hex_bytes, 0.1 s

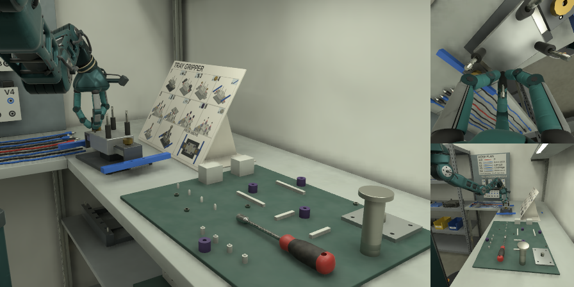R -343 250 1166, 0 100 -1, -50 0 -86, 10, tips 0 -13 152, 12 7 152, -11 6 152. Base. Camera 361, 0 26 97, 100 0 0

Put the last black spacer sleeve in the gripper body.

8007FE81D800800800FFF800800800800800800800800800800800800
